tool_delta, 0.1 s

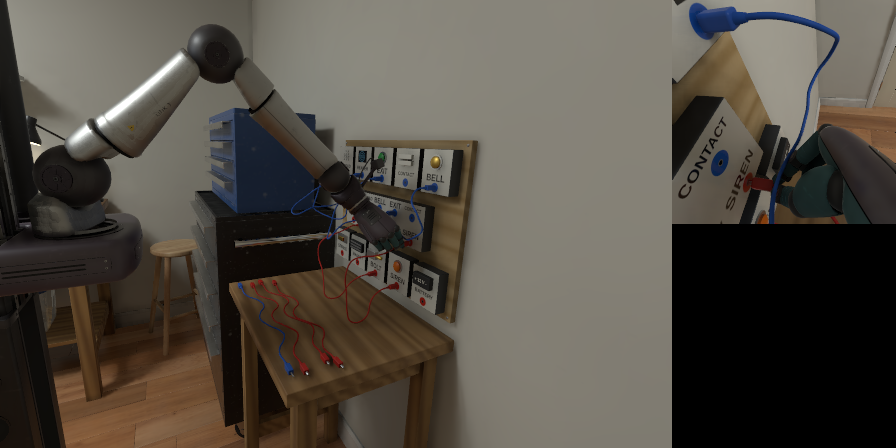R 167 235 818, 52 71 48, 44 25 -86, 0, tips 13 40 125, 18 54 127, 6 44 66, -10 41 60, -21 40 54. Base. Camera 456, 1 23 97, 100 -4 0

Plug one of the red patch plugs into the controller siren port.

R513491509501501499500t503522492i502477491m500501499r500500500l500501500 B500500500
